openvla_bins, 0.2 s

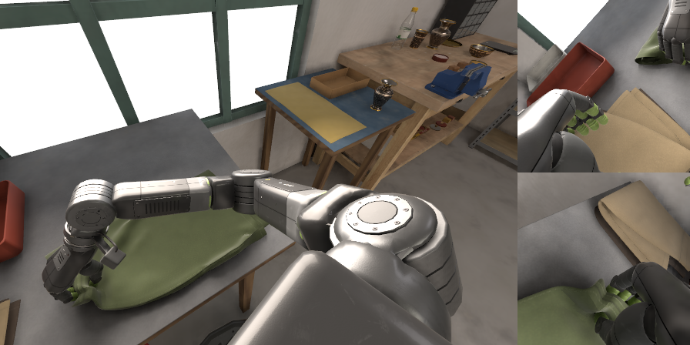R -364 246 478, -5 65 76, -70 52 -49, 1, tips 17 46 118, 21 63 124, 4 62 124, -12 63 122, -28 65 109. L -515 294 240, -6 67 74, 31 72 -62, 62, tips 15 -9 125, 21 -85 126, 4 -86 125, -12 -86 122, -28 -88 109. Base. Head -48 45. Camera 557, 6 -67 -74

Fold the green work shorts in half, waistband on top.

129 127 129 128 128 128 0 128 130 127 128 126 127 128 126 127 128 127 128 128 127 128 128 128 128 128 128 128 166 128 128 128 128 128 128 128 128 128 128 128 128 128 128 128 128 128 128 128 128
